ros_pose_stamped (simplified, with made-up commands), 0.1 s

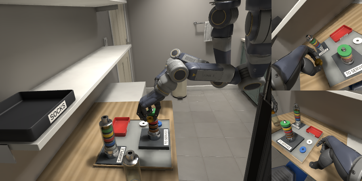R 375 -267 180, -9 41 -91, 98 21 0, 44, tips 15 7 125, 16 87 126, 6 44 74, -10 40 66, -21 39 60. L 424 83 217, 0 0 -100, -100 0 0, 23, tips 15 -29 124, 23 -67 125, 5 -66 124, -10 -43 56, -22 -42 51. Base. Camera 346 735 632, 18 -90 -40, -98 -15 -10
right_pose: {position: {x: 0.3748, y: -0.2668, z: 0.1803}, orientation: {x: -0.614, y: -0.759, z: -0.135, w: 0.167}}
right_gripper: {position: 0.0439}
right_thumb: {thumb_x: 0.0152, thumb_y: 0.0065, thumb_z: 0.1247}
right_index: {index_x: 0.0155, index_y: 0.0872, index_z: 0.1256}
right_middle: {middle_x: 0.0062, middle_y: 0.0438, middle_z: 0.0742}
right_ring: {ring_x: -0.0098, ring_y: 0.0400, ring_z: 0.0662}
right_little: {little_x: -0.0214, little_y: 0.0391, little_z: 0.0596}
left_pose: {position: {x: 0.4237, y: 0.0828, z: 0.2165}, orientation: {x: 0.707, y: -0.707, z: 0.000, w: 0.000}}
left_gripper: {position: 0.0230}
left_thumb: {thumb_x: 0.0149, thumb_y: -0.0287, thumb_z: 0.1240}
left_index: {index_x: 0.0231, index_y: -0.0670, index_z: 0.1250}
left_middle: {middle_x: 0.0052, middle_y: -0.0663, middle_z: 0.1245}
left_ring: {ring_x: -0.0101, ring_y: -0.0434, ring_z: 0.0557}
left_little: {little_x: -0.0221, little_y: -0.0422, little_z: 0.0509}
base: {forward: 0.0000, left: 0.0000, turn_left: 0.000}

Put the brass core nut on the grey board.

right_pose: {position: {x: 0.3747, y: -0.2670, z: 0.1802}, orientation: {x: -0.614, y: -0.759, z: -0.135, w: 0.167}}
right_thumb: {thumb_x: 0.0153, thumb_y: 0.0068, thumb_z: 0.1246}
right_index: {index_x: 0.0156, index_y: 0.0874, index_z: 0.1256}
right_middle: {middle_x: 0.0069, middle_y: 0.0438, middle_z: 0.0744}
right_ring: {ring_x: -0.0099, ring_y: 0.0399, ring_z: 0.0662}
right_little: {little_x: -0.0209, little_y: 0.0391, little_z: 0.0590}
left_pose: {position: {x: 0.4236, y: 0.0971, z: 0.2021}, orientation: {x: 0.663, y: -0.749, z: -0.001, w: 0.000}}
left_gripper: {position: 0.0075}
left_thumb: {thumb_x: 0.0174, thumb_y: -0.0566, thumb_z: 0.1138}
left_index: {index_x: 0.0213, index_y: -0.0538, index_z: 0.1210}
left_middle: {middle_x: 0.0053, middle_y: -0.0541, middle_z: 0.1195}
left_ring: {ring_x: -0.0102, ring_y: -0.0436, ring_z: 0.0554}
left_little: {little_x: -0.0214, little_y: -0.0413, little_z: 0.0508}
base: {forward: -0.0002, left: 0.0000, turn_left: 0.000}
